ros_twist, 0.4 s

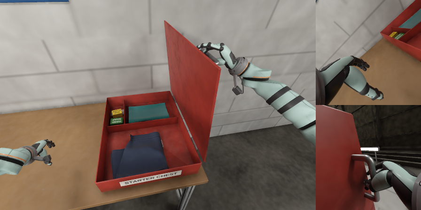R 527 -260 1384, 58 79 -21, 0 26 97, 0, tips 13 41 100, 16 72 105, 4 30 99. L 494 372 1012, 14 -3 -99, -98 -16 -13, 71, tips 12 3 105, 18 -81 105, 3 -81 105. Base. Head -11 40. Camera 80 -18 1573, 74 -15 -65, -20 -98 0

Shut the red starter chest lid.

right_twist: {linear: {x: 0.002, y: 0.099, z: -0.013}, angular: {x: -0.20, y: 0.00, z: -0.01}}
right_gripper: {position: 0.000}
right_thumb: {thumb_x: -0.003, thumb_y: -0.002, thumb_z: 0.000}
right_index: {index_x: 0.000, index_y: 0.000, index_z: 0.000}
right_middle: {middle_x: 0.000, middle_y: 0.000, middle_z: 0.000}
left_twist: {linear: {x: 0.001, y: 0.001, z: 0.000}, angular: {x: 0.00, y: 0.00, z: 0.00}}
left_gripper: {position: 0.070}
left_thumb: {thumb_x: 0.000, thumb_y: 0.000, thumb_z: 0.000}
left_index: {index_x: 0.000, index_y: 0.000, index_z: 0.000}
left_middle: {middle_x: 0.000, middle_y: 0.000, middle_z: 0.000}
cmd_vel: {linear: {x: 0.000, y: 0.000}, angular: {z: 0.000}}
head: {pan: 0.00, tilt: 0.00}
